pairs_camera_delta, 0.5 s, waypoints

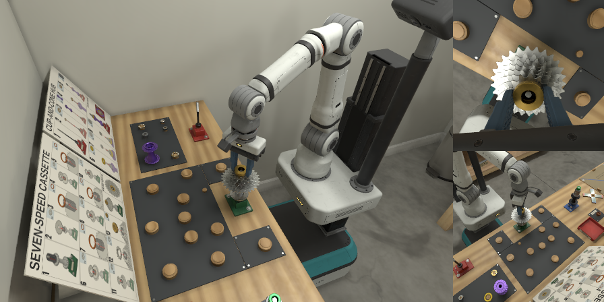R 44 51 866, -2 75 66, -84 -37 39, 38. Camera 762, 3 -75 -66

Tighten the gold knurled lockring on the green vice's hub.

position x=+0 y=+0 z=+0 rotation rx=-0.1 ry=+4.1 rz=+3.5 grip=-9
